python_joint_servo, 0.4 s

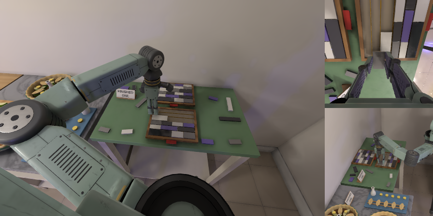R joints -89 101 82 115 74 95 47, 592 217 861, -5 -1 -100, -96 -27 5, 30. Torso joints 586. Base. Head 22 48. Camera 229 29 1314, 62 25 -74, 37 -93 0
arm.servo_j([-1.550, 1.771, 1.425, 1.999, 1.296, 1.659, 0.827])
arm.gripper.move(0.030)
torso.move(0.586)
base.move(0.000, 0.000, 0.000)
head.move(0.377, 0.838)

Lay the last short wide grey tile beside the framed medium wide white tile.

arm.servo_j([-1.386, 1.793, 1.441, 2.058, 1.221, 1.648, 0.617])
arm.gripper.move(0.025)
